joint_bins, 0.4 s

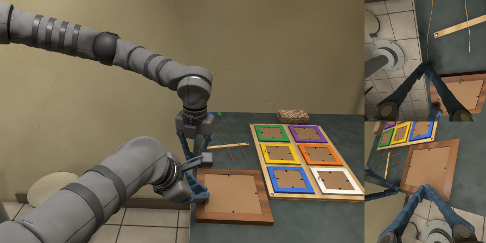R joints 64 37 -85 97 -147 53 -132, 633 -69 33, 51 39 -76, 24 -92 -32, 0. L joints 70 14 -80 62 -141 102 -98, 631 77 12, 1 0 -100, 92 -39 1, 0. Camera 561 -569 538, 5 86 -51, 100 -6 -1

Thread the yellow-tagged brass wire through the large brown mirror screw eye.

128 128 128 128 128 128 128 0 128 141 122 154 130 129 117 31
